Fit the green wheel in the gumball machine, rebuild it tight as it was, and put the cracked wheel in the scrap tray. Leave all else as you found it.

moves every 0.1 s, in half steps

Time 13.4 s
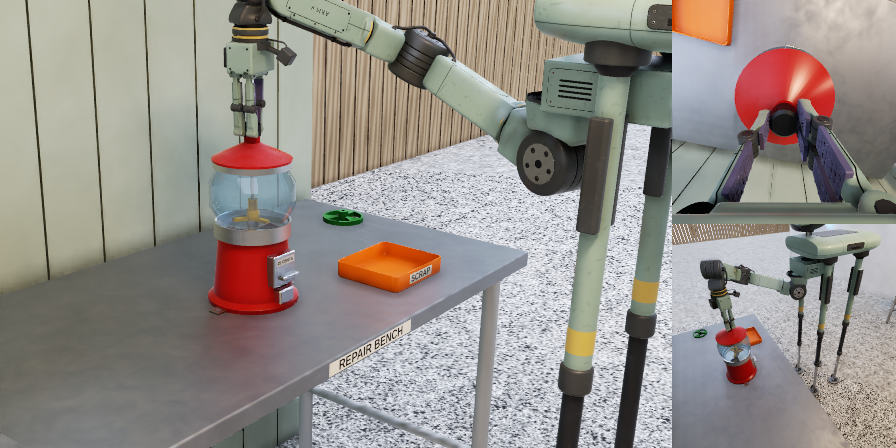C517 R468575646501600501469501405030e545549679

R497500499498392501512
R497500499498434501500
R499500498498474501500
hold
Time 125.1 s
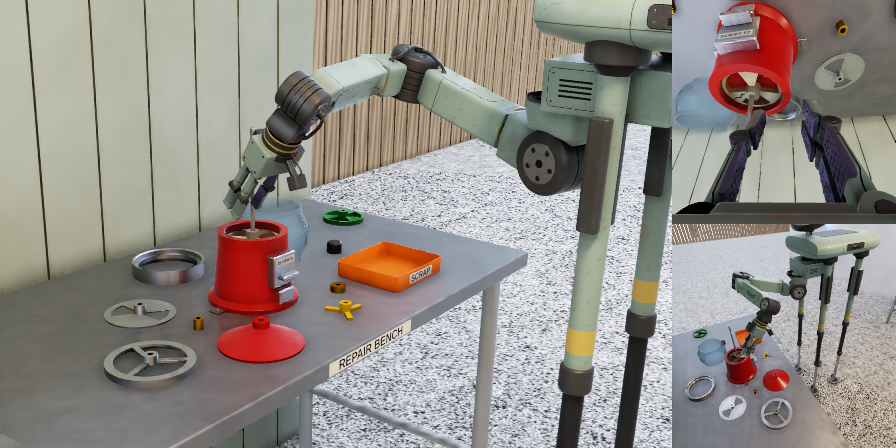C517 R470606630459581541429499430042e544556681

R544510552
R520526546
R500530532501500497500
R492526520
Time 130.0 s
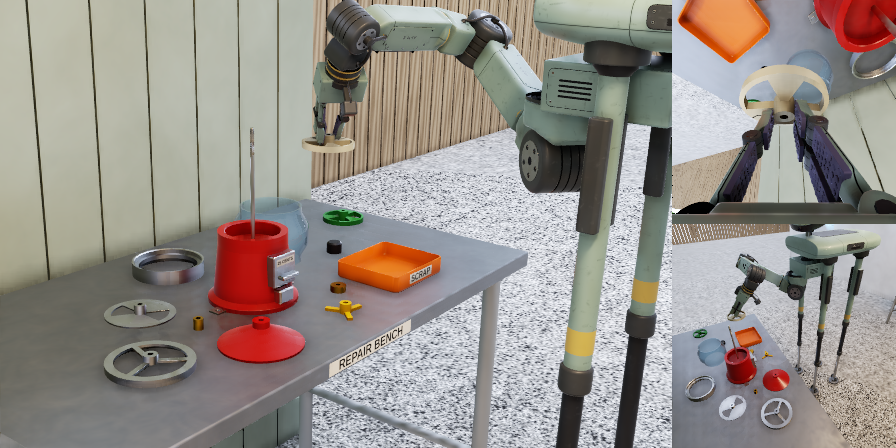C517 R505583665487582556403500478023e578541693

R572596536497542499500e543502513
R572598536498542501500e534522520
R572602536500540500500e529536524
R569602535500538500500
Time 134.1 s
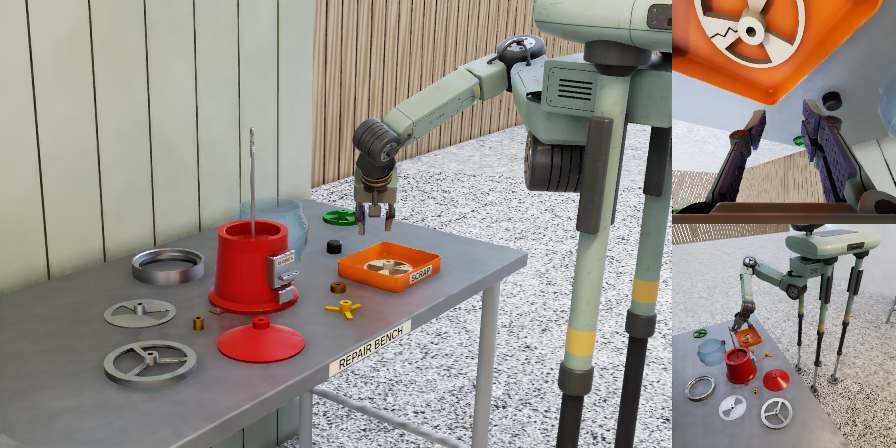C517 R527636698502582557400501502042e602554702

R483500620501458502500e593518499
R484500618501460502500
R485502615501460502500
R484502618501458502500
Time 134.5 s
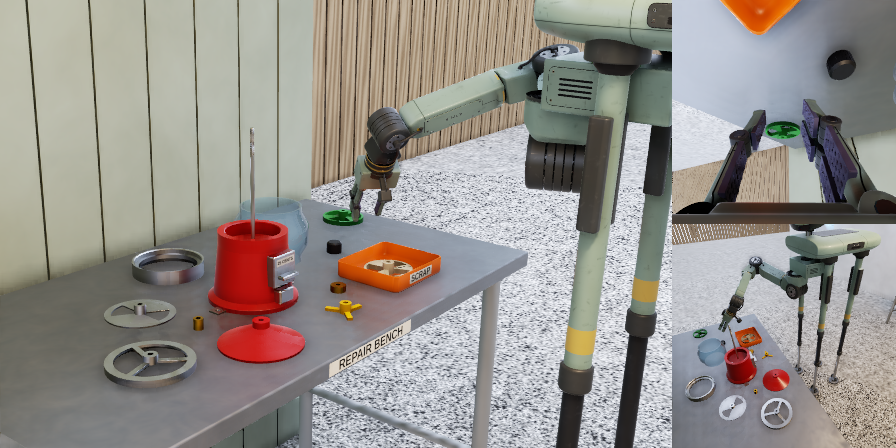C517 R524636721487582555403500476042e619557701

R485500620501458502500
R485500613501460502500
R485502607501462502500
R487504596501466502500
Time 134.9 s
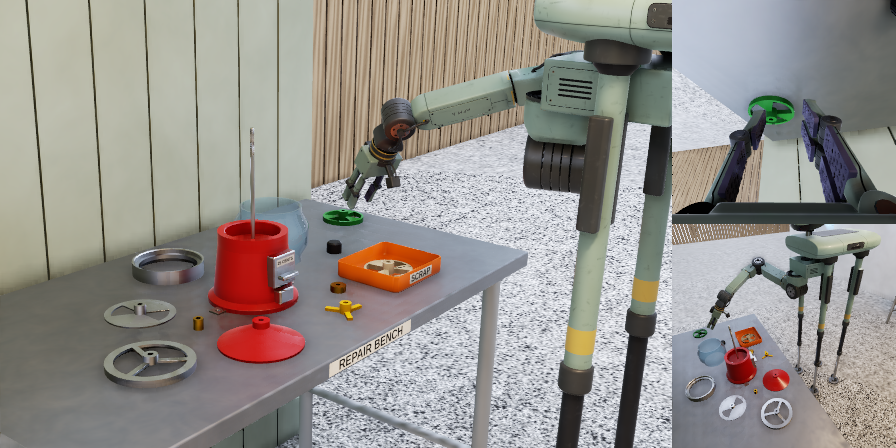C517 R521636748469582547416500445042e625560700

R489502584501470502500
R491502560501478502500
R494500542501486502500
R494500525500492500500
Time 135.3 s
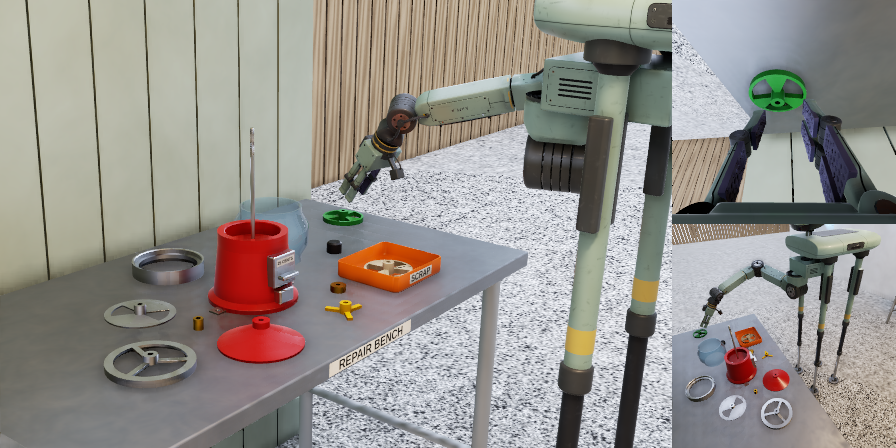C517 R519636763461582541427500432042e624565702

hold
hold
hold
hold
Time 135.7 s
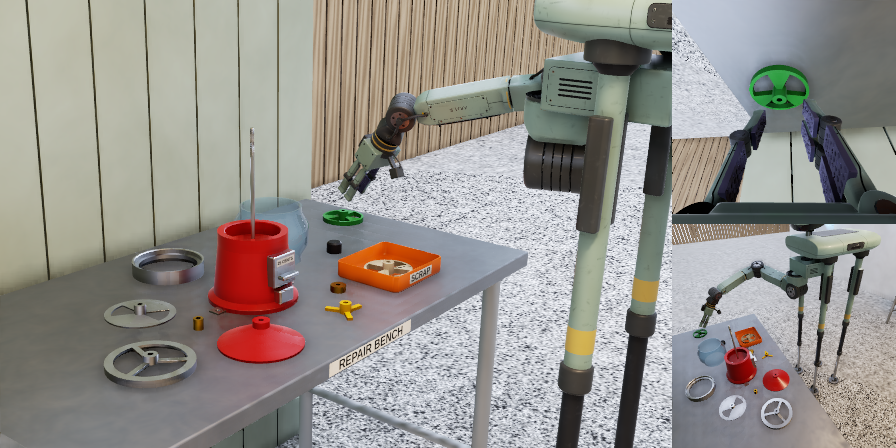C517 R519636764461582541428500431042e623565702

R495518515
R487536530
R478552535
R474558535
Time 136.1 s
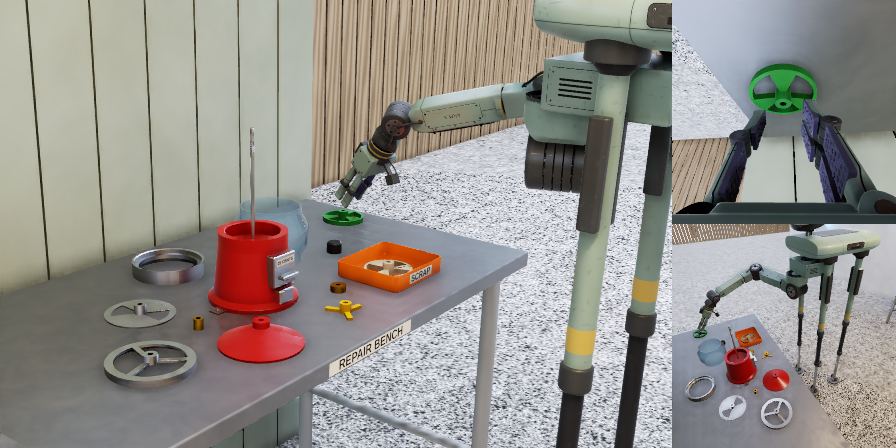C517 R516643769461582541428500431042e618571704

R479548524
R484530516503502501500
R493514509
hold
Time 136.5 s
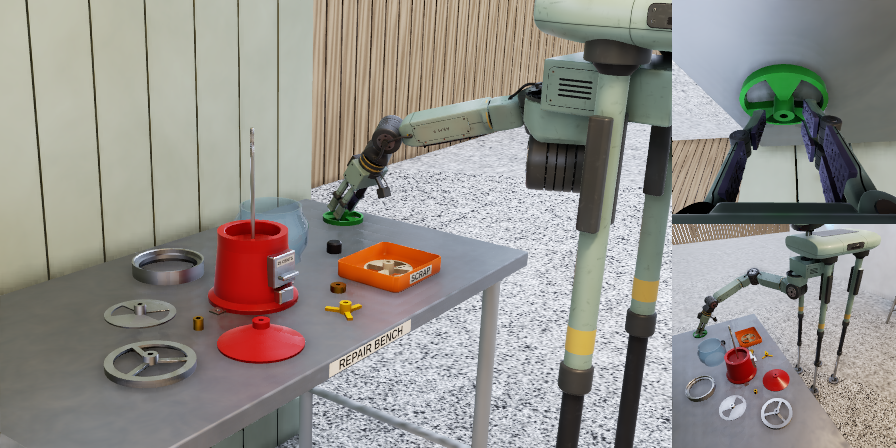C517 R513650773461582542427500431042e613576705

hold
R500500500500500500460
R500502500500500500460
R500502500500500500460
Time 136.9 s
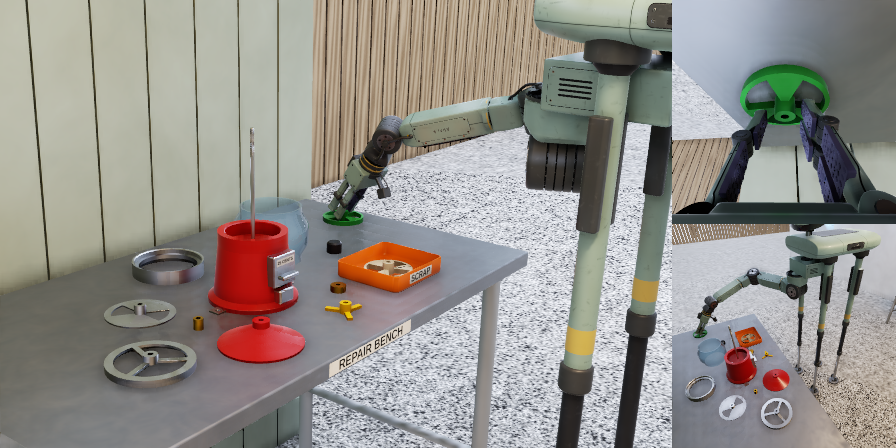C517 R513650774461582542427500431035e613576705

hold
hold
hold
hold
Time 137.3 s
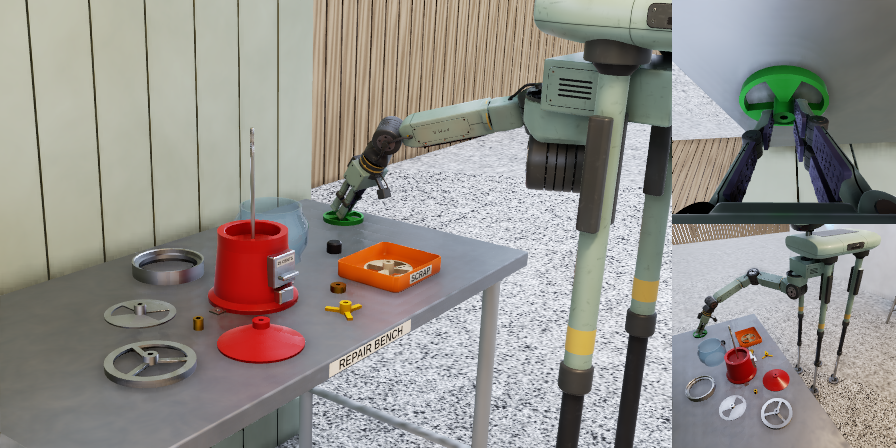C517 R513651773461582542427500431023e613576705

hold
hold
hold
R497480499
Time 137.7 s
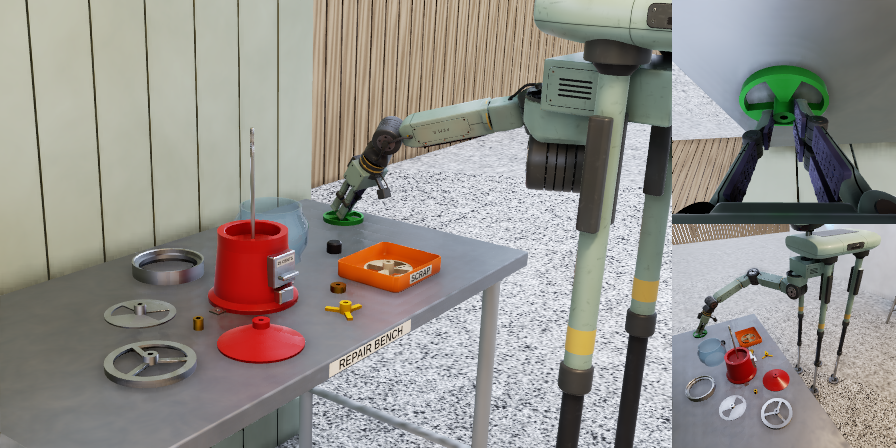C517 R513651773461582542427500431023e613576705

R496458495
R492438477
R488428460e513460493
R480422437e509450490
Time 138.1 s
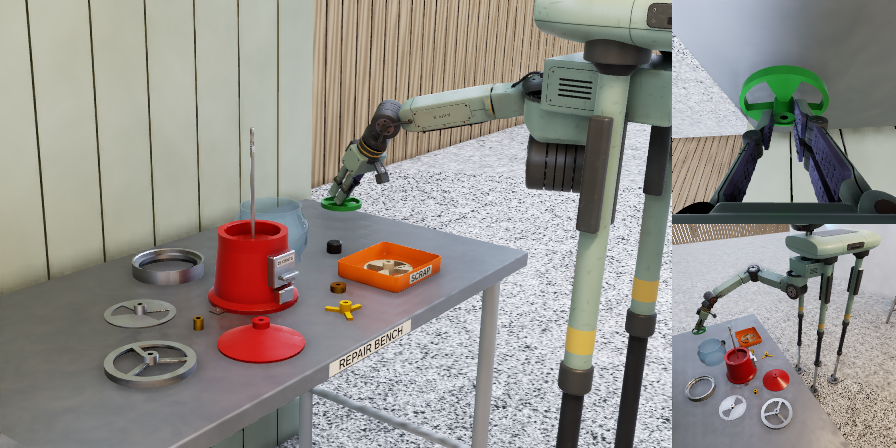C517 R511638769460582542427500431023e615569704

R474422420
R468424409
R468426408
R469430405e492458490
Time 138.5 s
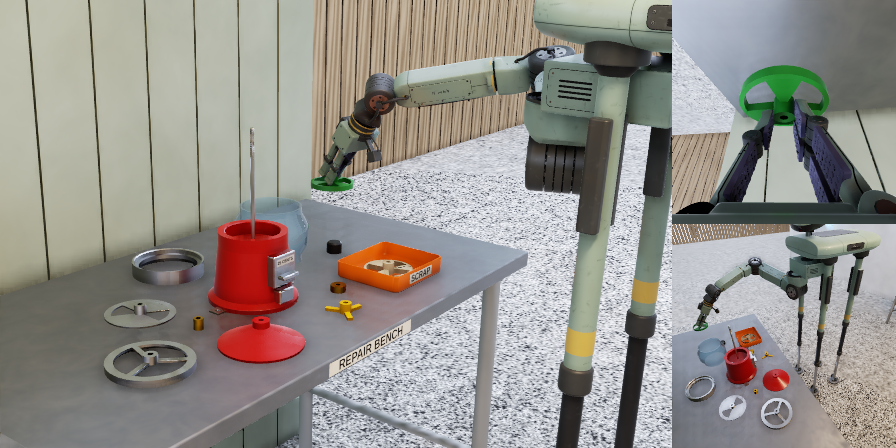C517 R506624753461582542427500431023e615556701

R468432403e490478495
R466432402e485488499
R467432406e477496502
R466432404e468492500
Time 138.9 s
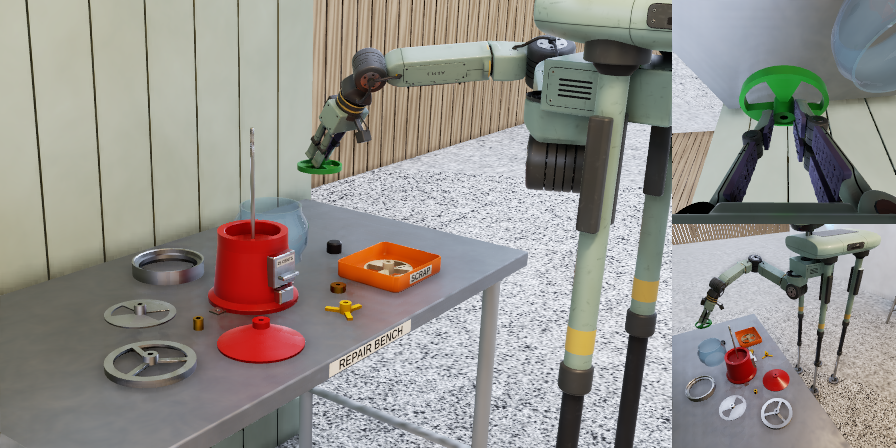C517 R498608732461582542427500431023e612552701

R466434404e460494501
R466432402e452496502
R466432404e445494500
R466430402500502500500e435490497
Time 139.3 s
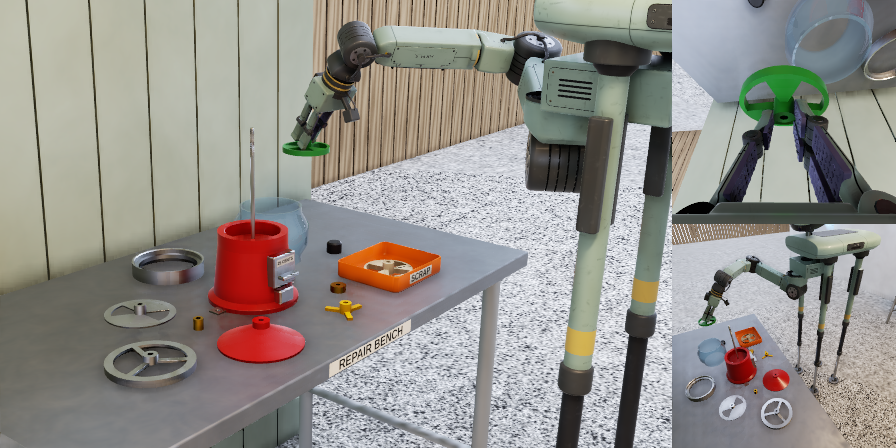C517 R491594711461582542427500431023e603551701

R466430402e426492494
R466434404e430480487
R466434402e420484484
R468434403e420480477
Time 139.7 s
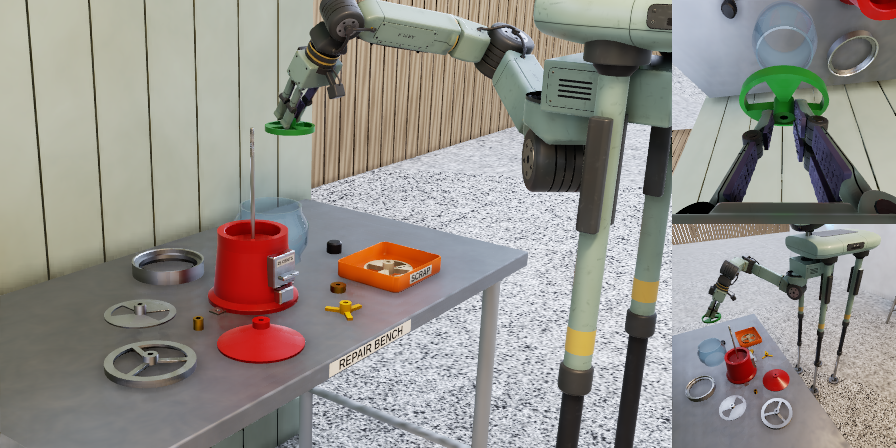C517 R483576686461582542427500432023e586547698

R468438403e426462464
R465440400e429452455
R464446398e429454449
R464462396498500501500
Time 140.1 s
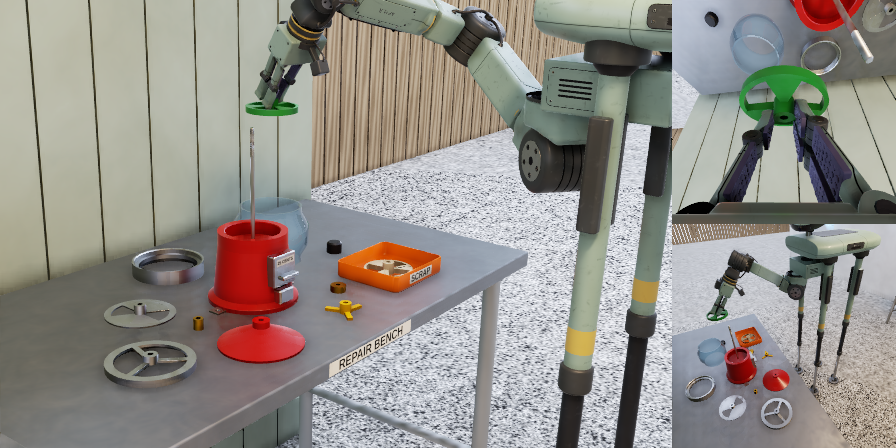C517 R476564665461582542427500432023e570538689

R467480401
R474504420e434506468
R482522443e443528484
R487532469e466526495
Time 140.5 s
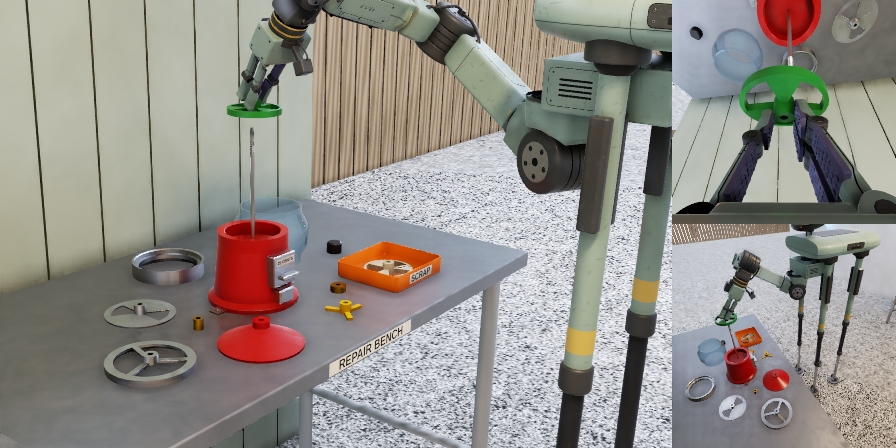C517 R470562648461582542426500432023e556538681

R496528489
R501516497
hold
hold
